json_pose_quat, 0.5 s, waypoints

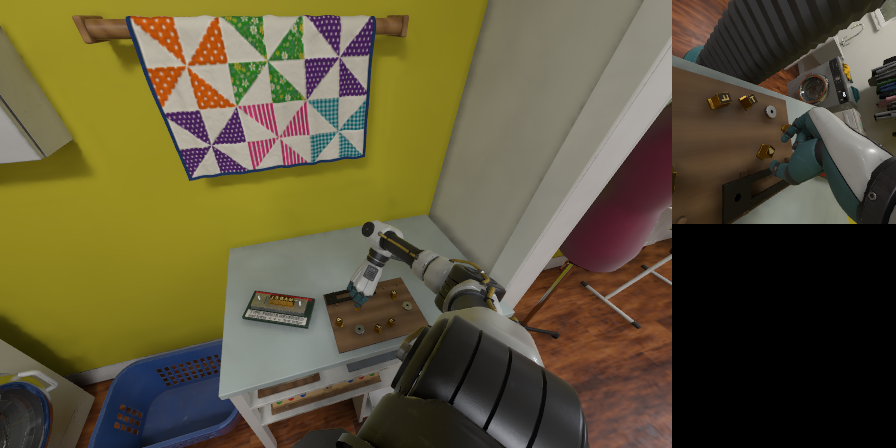R 312 -499 62, 28 9 -96, -30 95 1, 20, tips 15 22 124, 15 71 126, 7 44 74, -10 40 66, -21 39 59. Base. Head -50 39. Camera 46 -72 770, 51 -59 -63, -76 -65 0
{"arm": {"position": [0.312, -0.499, 0.062], "rotation": [0.147, -0.150, 0.977, 0.026], "gripper": 0.020, "thumb": [0.015, 0.022, 0.124], "index": [0.015, 0.071, 0.126], "middle": [0.007, 0.044, 0.074], "ring": [-0.010, 0.040, 0.066], "little": [-0.021, 0.039, 0.059]}, "base": [0.000, 0.000, 0.000], "head": [-0.865, 0.674]}

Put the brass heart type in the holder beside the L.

{"arm": {"position": [0.312, -0.500, 0.038], "rotation": [0.145, -0.150, 0.978, 0.020], "gripper": 0.010, "thumb": [0.015, 0.029, 0.124], "index": [0.016, 0.062, 0.126], "middle": [0.006, 0.044, 0.074]}}
